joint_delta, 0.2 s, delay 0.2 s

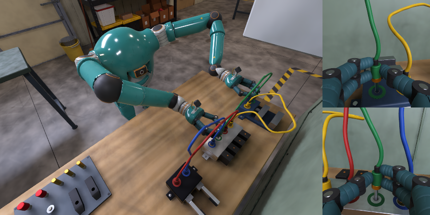R joints 129 39 -117 102 6 -77 -145, 694 -22 90, 99 9 -7, 9 -99 8, 8, tips 0 -12 144, 12 12 146, -12 13 146. L joints 118 79 -117 111 -22 -54 -143, 697 270 90, 99 -10 -7, -11 -99 -9, 7, tips 0 12 145, 12 -12 146, -12 -12 147. Torso joints 389. Base. Camera 787 -375 586, -52 42 -75, 68 73 -6

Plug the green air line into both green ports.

R476485494481482496512492t500520490i500485493m500483492 L484477483481474484532493t500470482i500522489m500526487 B500500500
